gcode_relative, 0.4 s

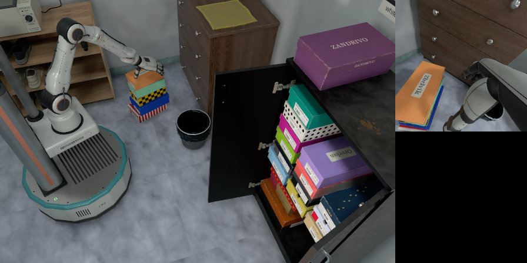R 677 159 511, 3 25 -97, 98 -21 -3, 136, tips 22 -18 174, 30 151 176, 6 151 177, -18 151 172, -40 149 145. Base. Camera -84 -1327 1870, 40 50 -77, 78 -62 0

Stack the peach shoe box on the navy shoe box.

G91 G1 X28.7 Y13.7 Z-12.7 A-2.9 B-2.3 C-13.7 S136.3
